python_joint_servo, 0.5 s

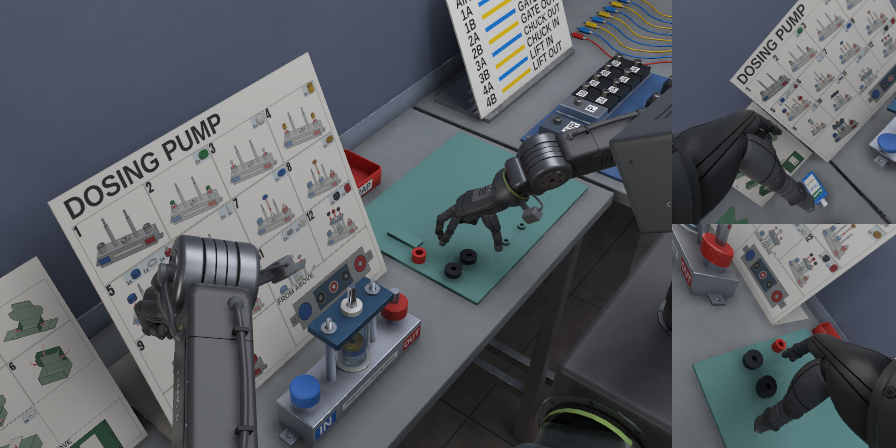R joints 111 80 -127 126 65 -41 30, 448 -274 54, 0 0 -100, 90 43 0, 81, tips 13 -9 103, 20 85 106, 5 89 105, -9 33 56, -18 33 50. L joints 147 71 -121 116 95 -73 36, 466 288 303, 0 0 -100, -99 15 0, 60, tips 13 11 103, 13 -87 104, 5 -37 62, -9 -34 56, -18 -33 50. Torso joints 692. Base. Camera -7 587 934, 50 -56 -66, -76 -65 -2
right.servo_j([1.930, 1.393, -2.213, 2.194, 1.134, -0.710, 0.528])
right.gripper.move(0.081)
right.move_thumb(0.013, -0.009, 0.103)
right.move_index(0.020, 0.085, 0.106)
right.move_middle(0.005, 0.089, 0.105)
right.move_ring(-0.009, 0.033, 0.056)
right.move_little(-0.018, 0.033, 0.050)
left.servo_j([2.566, 1.235, -2.107, 2.033, 1.657, -1.275, 0.624])
left.gripper.move(0.060)
left.move_thumb(0.013, 0.011, 0.103)
left.move_index(0.013, -0.087, 0.104)
left.move_middle(0.005, -0.037, 0.062)
left.move_ring(-0.009, -0.034, 0.056)
left.move_little(-0.018, -0.033, 0.050)
torso.move(0.692)
base.move(0.000, 0.000, 0.000)

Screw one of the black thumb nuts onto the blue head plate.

right.servo_j([1.857, 1.365, -2.228, 2.170, 1.038, -0.647, 0.592])
right.gripper.move(0.053)
right.move_thumb(0.013, 0.007, 0.104)
right.move_index(0.019, 0.072, 0.105)
right.move_middle(0.005, 0.072, 0.105)
right.move_ring(-0.009, 0.033, 0.055)
right.move_little(-0.017, 0.033, 0.050)
left.move_thumb(0.013, 0.010, 0.103)
left.move_index(0.013, -0.089, 0.104)
left.move_little(-0.018, -0.032, 0.050)
